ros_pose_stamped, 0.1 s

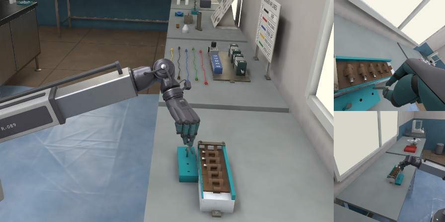R 422 -636 1003, -12 -8 -99, -40 -91 12, 0, tips 15 42 122, 16 61 122, 6 34 72, -8 28 65, -17 31 57. Base. Camera -461 -1048 1583, 78 44 -44, 50 -86 4
pose: {position: {x: 0.4219, y: -0.6361, z: 1.0031}, orientation: {x: 0.976, y: -0.205, z: -0.049, w: 0.053}}
gripper: {position: 0.0000}
thumb: {thumb_x: 0.0149, thumb_y: 0.0416, thumb_z: 0.1220}
index: {index_x: 0.0159, index_y: 0.0612, index_z: 0.1221}
middle: {middle_x: 0.0065, middle_y: 0.0336, middle_z: 0.0720}
ring: {ring_x: -0.0082, ring_y: 0.0285, ring_z: 0.0645}
little: {little_x: -0.0172, little_y: 0.0310, little_z: 0.0567}
base: {forward: 0.0000, left: 0.0000, turn_left: 0.000}

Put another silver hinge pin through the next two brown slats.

pose: {position: {x: 0.4119, y: -0.6397, z: 1.0072}, orientation: {x: 0.967, y: -0.240, z: 0.016, w: 0.084}}
gripper: {position: 0.0003}
thumb: {thumb_x: 0.0166, thumb_y: 0.0577, thumb_z: 0.1149}
index: {index_x: 0.0177, index_y: 0.0492, index_z: 0.1185}
middle: {middle_x: 0.0066, middle_y: 0.0327, middle_z: 0.0694}
ring: {ring_x: -0.0086, ring_y: 0.0288, ring_z: 0.0633}
little: {little_x: -0.0165, little_y: 0.0310, little_z: 0.0580}
